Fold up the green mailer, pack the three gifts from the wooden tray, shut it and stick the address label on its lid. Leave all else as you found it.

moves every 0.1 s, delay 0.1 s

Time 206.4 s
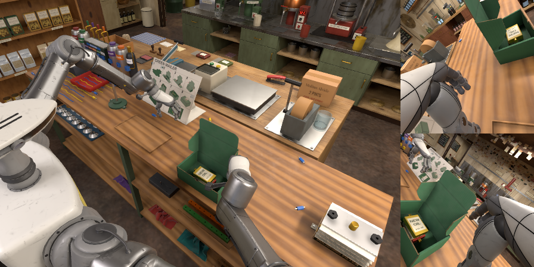C541 R534671389505594534516466593073t509490633i516612634m506547580r489543571e537615263 L460692503503600505401502515070t512492634i525407636m507407636r489406632e371593473

B504439524
B503446521
B503455518
B502465514
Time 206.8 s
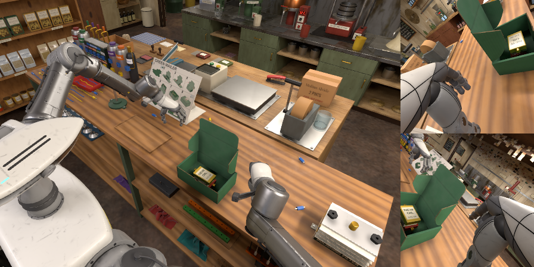C541 R550671381503594534509466593073t509490633i516612634m506547580r489543571e565615256 L468691490502600505400501508070t512492634i525407636m507407636r489406632e382593451

R496498502500500499500 B501476509
B501489504
hold
hold
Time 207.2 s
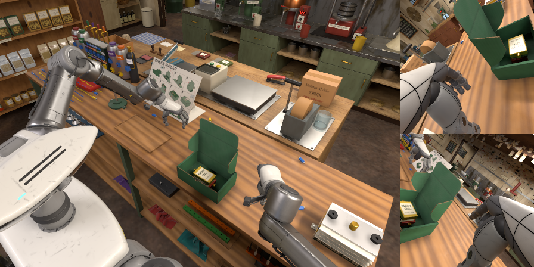C541 R554671380503594534507466594073t509490633i516612634m506547580r489543571e571615255 L470691487502600505400502506070t512492634i525407636m507407636r489406632e385593447

L498500500
hold
R501500497
hold
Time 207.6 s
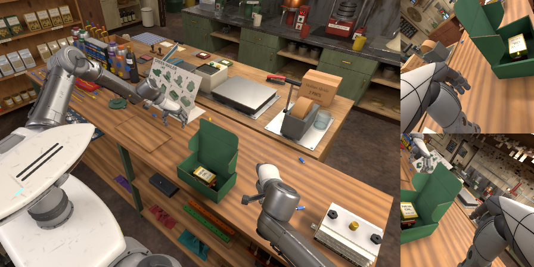C541 R553671381503594534507466594073t509490633i516612634m506547580r489543571e571615255 L469692488502600505400502506070t512492634i525407636m507407636r489406632e385593447

hold
hold
hold
Rt500503501i501506498m500500504r500500501 L499499499
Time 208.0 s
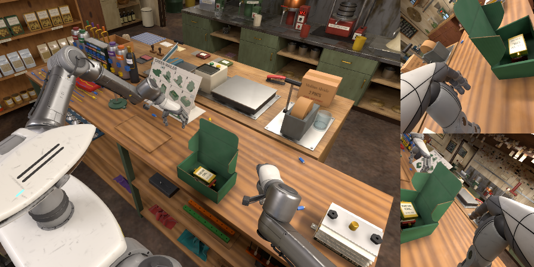C541 R553671380503594534507466594073t509490633i516612634m506547580r489543571e571615255 L469692488502600505400502506070t512492634i525407636m507407636r489406632e385593447

Rt506542505i504516493m499506527r500499514
Rt513579495i508530482m498546554r497518546
Rt518595475i510536473m497604534r493571554
Rt515571467i508526479m499607498r493604522
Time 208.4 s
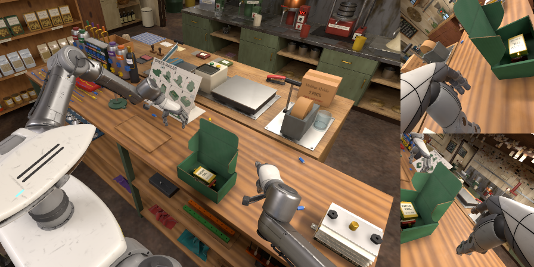C541 R553671380503594534507466594039t521564631i524640620m502598637r486565621e571615255 L469692488502600505400502506070t512492634i525407636m507407636r489406632e385593447

Ri505512488m502567474r495591484
Ri502505495
Rt502507493i501501498m501506494r499513489
Rt501505495r500503497 Lt500501500i500499500m500499500r500499500
